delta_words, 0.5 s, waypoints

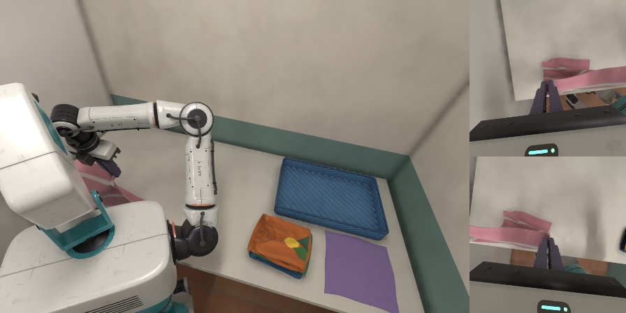R -355 592 519, 7 97 25, 97 0 -25, 4. L -582 592 580, 7 97 25, 97 0 -25, 7. Base. Camera 887, 5 69 72, 100 -7 0

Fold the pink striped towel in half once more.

R right 22 up 67 away 49 tipaway 6 tipright 2 close 4 L right 21 up 67 away 48 tipaway 6 tipright 1 open 1 B500500500
